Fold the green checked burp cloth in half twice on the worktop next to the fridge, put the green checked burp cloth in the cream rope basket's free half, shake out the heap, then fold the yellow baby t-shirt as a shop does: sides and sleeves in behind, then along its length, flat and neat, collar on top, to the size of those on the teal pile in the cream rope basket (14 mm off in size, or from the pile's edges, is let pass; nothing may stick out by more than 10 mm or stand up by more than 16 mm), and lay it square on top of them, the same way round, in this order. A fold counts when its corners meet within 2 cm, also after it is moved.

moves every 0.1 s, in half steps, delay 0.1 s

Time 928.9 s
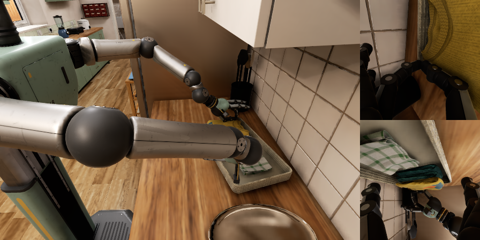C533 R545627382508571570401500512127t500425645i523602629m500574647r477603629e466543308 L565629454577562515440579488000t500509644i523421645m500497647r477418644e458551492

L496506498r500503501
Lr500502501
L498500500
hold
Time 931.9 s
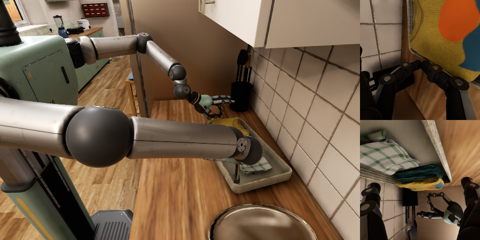C533 R545626382508571570401500512127t500425645i523602629m500574647r477603629e466543309 L544622453577562515440579488000t500510644i523410638m500496646r477410639e450547503

L467466512t500545507i500492494m500453507r500491494
L463468514t500563501i500491493m500433501r500489491
L459474514500502502500t500553496i500492493m500443495r500492493e480486524
L458478517500504502500t500533493i500492493e477482527
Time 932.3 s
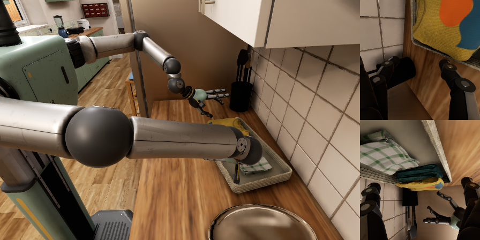C533 R545626382508571570401500512127t500425645i523602629m500574647r477603629e466543309 L537616456577562515440579488089t500552652i523403634m500446654r477401632e446545508

L458480519500504502500t500516494i500496496m500488495
L458482519500504502500t500508497i500497497
L460482516500504502500
L460484516500506502500t500502499i500496496m500500499
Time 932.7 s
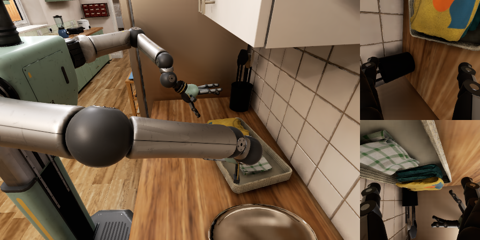C533 R545626382508571570401500512127t500425645i523602629m500574647r477603629e466543309 L528612460577563513438578490126t500575646i523400632m500426647r477398629e440542514

L458484517500506502500
L458484519500506502500
L456484519498504502500
L456486519498504502500
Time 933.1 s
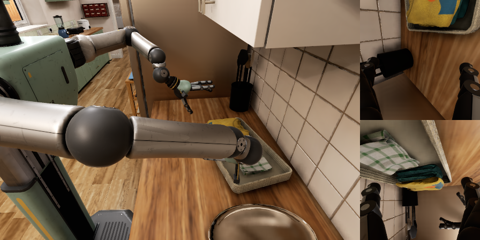C533 R545626382508571570401500512127t500425645i523602629m500574647r477603629e466543309 L520609464576564509437577493126t500576645i523400631m500426646r477398629e431542521

L458488519500506502500
L458488519500506502500
L456488521500504504500
L456490521500504504500
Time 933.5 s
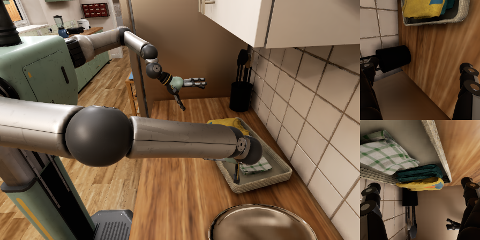C533 R545626382508571570401500512127t500425645i523602629m500574647r477603629e466543309 L511606468576565506435576495126t500576645i523400631m500426646r477398629e420542528

L456492521500506502500
L458494521500506500500
L460494518500504502500
L467494516498504502500
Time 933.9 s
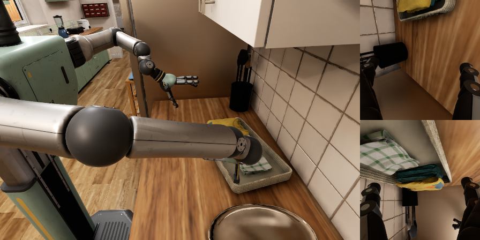C533 R545626382508571570401500512127t500425645i523602629m500574647r477603629e466543309 L502606474575566504434575497126t500576645i523400631m500426646r477398629e407543533

L475496511
L481498508500502500500
L486498503
hold
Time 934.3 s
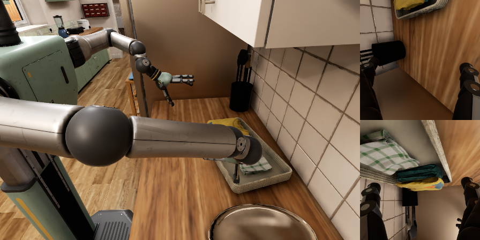C533 R545626382508571570401500512127t500425645i523602629m500574647r477603629e466543309 L497605476574567502433574498126t500576645i523400631m500426646r477398629e398544535

hold
L498498498
hold
L498498498t500498500i500498498m500503501
L501500494502502502500t500495500m500506500
L505500489504504504500t500491500m500509500
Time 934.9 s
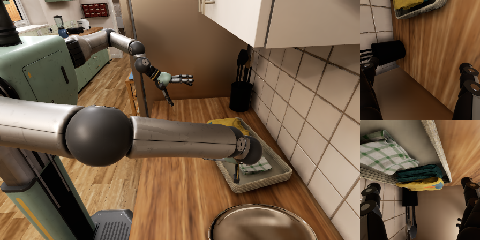C533 R545626382508571570401500512127t500425645i523602629m500574647r477603629e466543309 L496605476574567502433574498126t500575645i523400631m500427647r477398629e397544535

L508500481508508503500t500490500m500510500
L512500477511510505500t500490500i500497497m500511500e547488487
L517502470515514508500t500492499m500505500e564480481
L522504465517518508500t500493499m500505500e570480478
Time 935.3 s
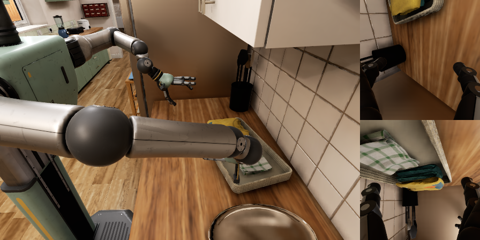C533 R545626382508571570401500512127t500425645i523602629m500574647r477603629e466543309 L499606473572570501431572508106t500563646i523401632m500440647r477398629e404543534

L526506461519520510500t500499500m500502500
L526504461519520510500t500505500i500497498m500503500r500501501
L528502461519520510500t500503500i500496497r500499500
L528506463521520510500t500497500m500502500
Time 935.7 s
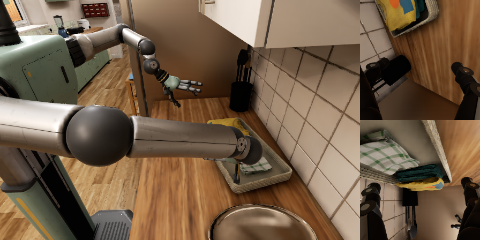C533 R546626382508571570401500512127t500425645i523602629m500574647r477603629e466543309 L505607464567575501428564528102t500563645i523400632m500443647r477398629e419539528

L528506463521520510500t500497500m500502500
L528506465519520510500i500500499m500502500r500502501
L528506465519520510500t500497500i500499499m500501500r500499499
L529508467519520512500t500499500m500502500r500499499
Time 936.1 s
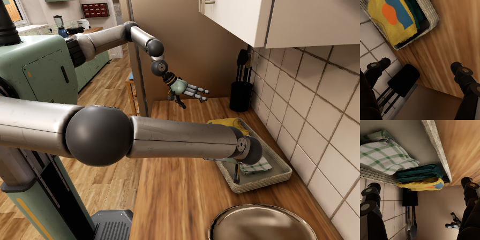C533 R545626382508571570401500512127t500425645i523602629m500574647r477603629e466543309 L512609457561579503429552548098t500560645i523400632m500445647r477400632e433536519

L529508467519520512500i500498498r500498498e555482448
L531506468521522510500t500498500i500497497m500499500r500497497
L531504468521522508500i500496496r500496496
L529506469519520510500i500496496r500496496
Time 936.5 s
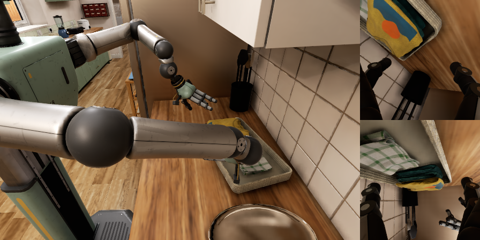C533 R545626382508571570401500512127t500425645i523602629m500574647r477603629e466543309 L519611450555583507435538566096t500559645i523401632m500445647r477401632e444532509

L531508472517522510500i500497498
L533508472513526511500
L535506472513528511500i500496497
L537504472513528511500i500498498
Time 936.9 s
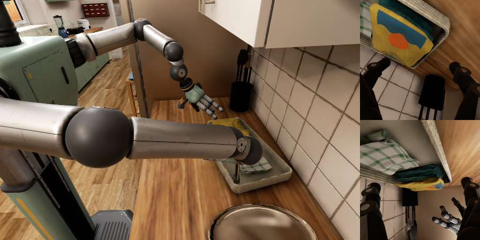C533 R545626382508571570401500512127t500425645i523602629m500574647r477603629e466543308 L526614444549587508445524580095t500558645i523399631m500445647r477401632e452531499

L539504472513528511500
L539506472513528511500
L537508474513528511500i500498498
L534510480511526511500i500497497
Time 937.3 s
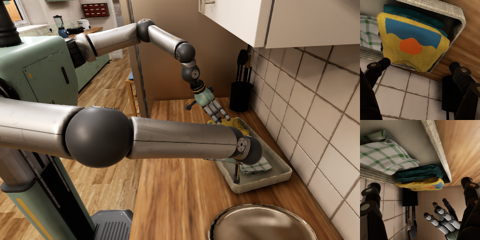C533 R545626382508571570401500512127t500425645i523602629m500574647r477603629e466543308 L535615438543590507462511592095t500558645i523400631m500445647r477401632e458531489

L527514487511526511500e523500449
L519516492511524509500
L512522497507514505500
L506530499502506502500
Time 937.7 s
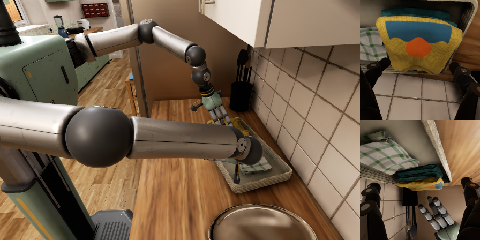C533 R545626382508571570401500512127t500425645i523602629m500574647r477603629e466543308 L541619435537592508479500598095t500558645i523400631m500445647r477401632e463531479

L504530502
L500520502500500500500
L498510502
hold
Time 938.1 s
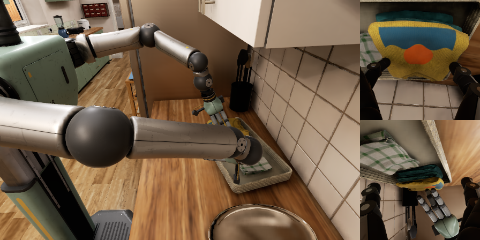C533 R545626382508571570401500512127t500425645i523602629m500574647r477603629e466543308 L542625435537593508481500598095t500558645i523400631m500445647r477401632e464534477

hold
L496502498
L496508498
L498512500
L498512500
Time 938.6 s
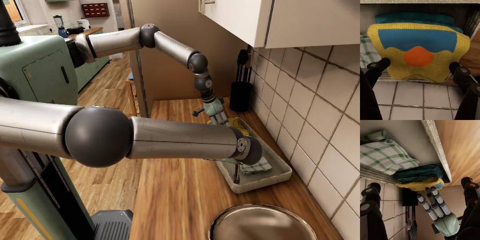C533 R545626382509571570401500512127t500425645i523602629m500574647r477603629e466543308 L542626435537593507481500598095t500558645i523400631m500445647r477401632e464535477

L496512500
L496510500
L496508500
L498506500
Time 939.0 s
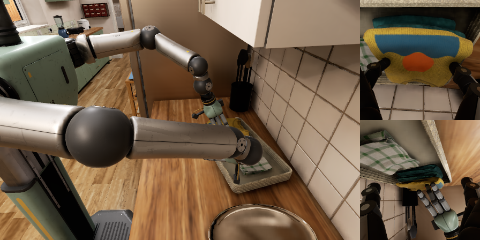C533 R545626382508571570401500512127t500425645i523602629m500574647r477603629e466543308 L542629435537593508480500598095t500558645i523400631m500445647r477401632e464537477

L498504500
hold
L496500500
L494498501
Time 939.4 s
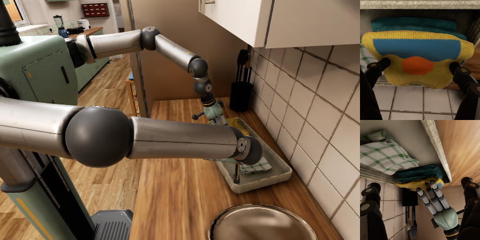C533 R545626382508571570401500512127t500425645i523602629m500574647r477603629e466543308 L542630435537593508480500598095t500558645i523400631m500445647r477401632e464537476

L494498499
L494498499t500499499
L492498499
L492498499
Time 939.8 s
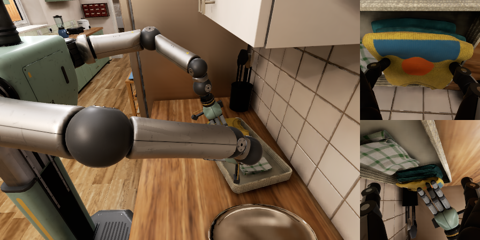C533 R545626382508571570401500512127t500425645i523602629m500574647r477603629e466543308 L542630435537593508481500598095t500557645i523400631m500444647r477401632e464537477

L492498499
L492498499
Lt500501500
hold
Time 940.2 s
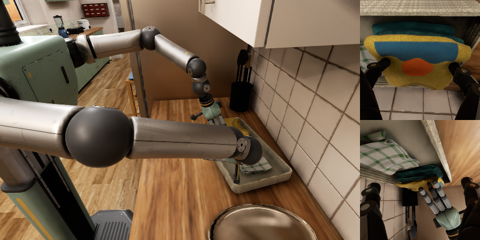C533 R545626382508571570401500512127t500425645i523602629m500574647r477603629e466543308 L540630435537593508480500598094t500557644i523400631m500444647r477401632e464537478

Lt500501501
hold
hold
L496498500
hold
hold
hold
Lt500499499
hold
hold
hold
Lt500501500
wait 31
L498500500
L498502500
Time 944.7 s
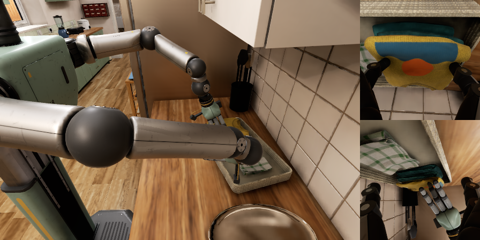C533 R545626382508571570401500512127t500425645i523602629m500574647r477603629e466543308 L540630435537593508481500598095t500557645i523400631m500444647r477401632e464537478

L496504498
L496504500
L496502500
L496500500t500500501
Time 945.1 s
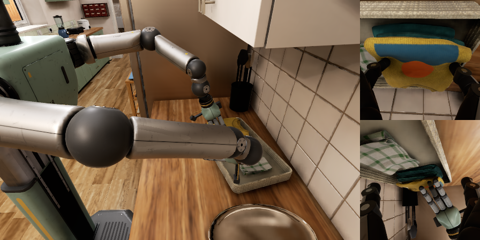C533 R545626382508571570401500512127t500425645i523602629m500574647r477603629e466543308 L540631435537593508481500598095t500557645i523400631m500444647r477401632e464538478

L494500499
L492500499
Lt500499500
L494498499
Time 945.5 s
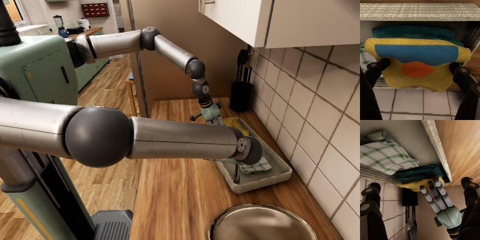C533 R545626382508571570401500512127t500425645i523602629m500574647r477603629e466543308 L539631435537593508480500598096t500558645i523400631m500444647r477401632e464538478

L492498499
hold
L494498501
Lm500501500
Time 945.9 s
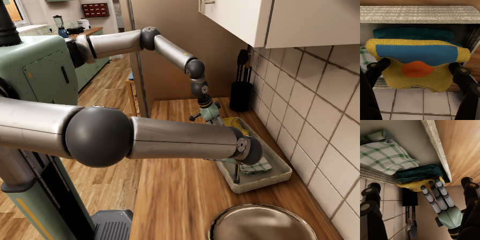C533 R545626382508571570401500512127t500425645i523602629m500574647r477603629e466543308 L539631434537593508481500598095t500557645i523400631m500444647r477401632e464538478

hold
hold
hold
hold
Lt500501500
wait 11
Lt500500499
hold
hold
hold
hold
hold
Lt500500501
Lm500500501
hold
hold
L496500498
L494500499t500499500i500498498r500497497
L494500499r500497498
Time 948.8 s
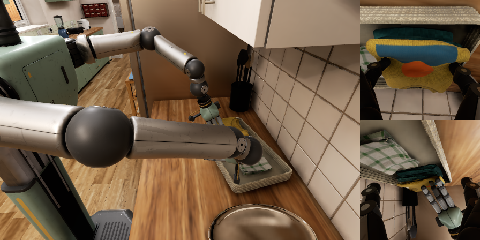C533 R545626382508571570401500512127t500425645i523602629m500574647r477603629e466543308 L538631434537593508480500598095t500557645i523400631m500444647r477401632e464538478

L492498499i500499499r500498498
L492498497
L492500497
L492500499r500501501
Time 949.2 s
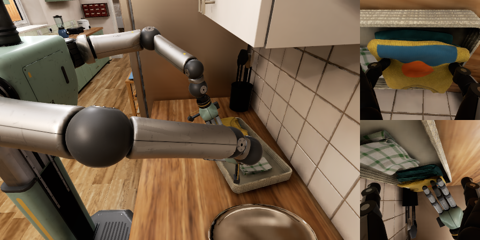C533 R545626382508571570401500512127t500425645i523602629m500574647r477603629e466543308 L537631434537593508480500598094t500557645i523401632m500444647r477399631e463538479

L492500499
L492500499
L492500499i500498498
L494498499
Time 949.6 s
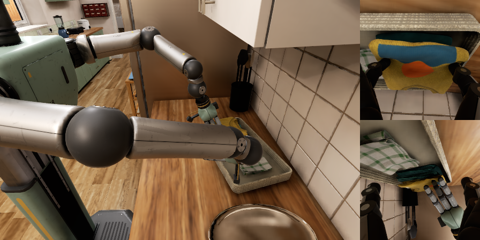C533 R545626382508571570401500512127t500425645i523602629m500574647r477603629e466543308 L536631434537593508480500598094t500557645i523401633m500444647r477400632e463538479

L494498499
L496500498
Le503494490
hold
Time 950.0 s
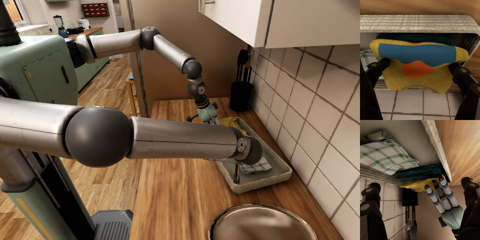C533 R545626382508571570401500512127t500425645i523602629m500574647r477603629e466543308 L536631433537593507480500598094t500557645i523403634m500445647r477401632e463538479

hold
hold
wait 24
L498494500
L498488500
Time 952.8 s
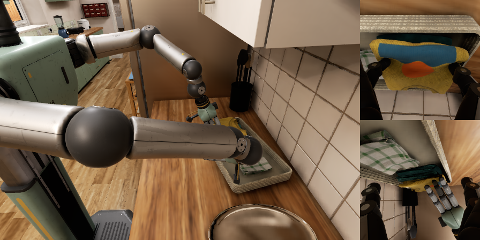C533 R545626382508571570401500512127t500425645i523602629m500574647r477603629e466543308 L536631433537593507480500598094t500557645i523403634m500445647r477401632e463536479

L498482500
L500476500
L504466502
L510462503
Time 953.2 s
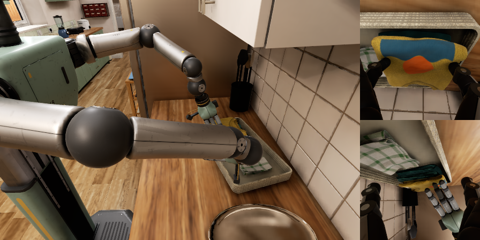C533 R545626382508571570401500512127t500425645i523602629m500574647r477603629e466543308 L536629433537593507481500598094t500557645i523403634m500445647r477401632e463535479

L521466506i500497497m500500499
L527474505
L519484504t500501500i500496496m500499499r500497497
Li500496496m500499500
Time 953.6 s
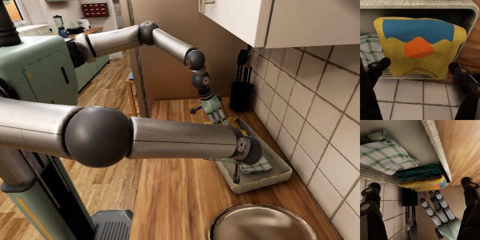C533 R545626382509571570401500512127t500425645i523602629m500574647r477603629e466543308 L540621434537593507481500598094t500556645i523403634m500445647r477401632e463532478

L498498500
hold
Lm500501500
hold
L496502500
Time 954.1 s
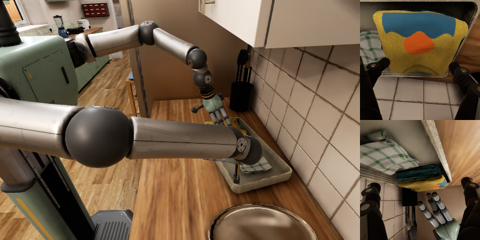C533 R545626382508571570401500512127t500425645i523602629m500574647r477603629e466543308 L541621435537593507480500598096t500557645i523404635m500444647r477398629e463532477

L496504500
L498504500
R496498500 L498502500
L496502500
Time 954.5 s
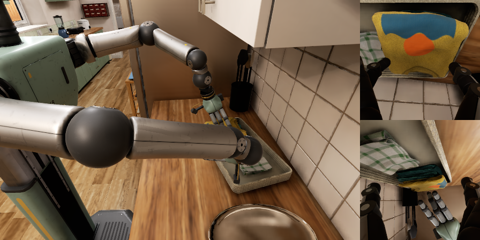C533 R545626382508571570401500512127t500425645i523602629m500574647r477603629e466543308 L541622435537593508480500598095t500557645i523404635m500445647r477398629e463532477

L496502500
L498502500
L498502498
L496504498
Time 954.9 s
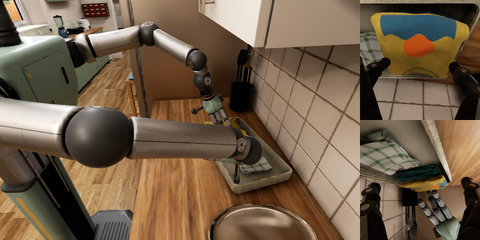C533 R545626382508571570401500512127t500425645i523602629m500574647r477603629e466543308 L541623435537593508480500598095t500557645i523404635m500445647r477398629e463533477

L496504500
L498502500
L498502500
L496504500
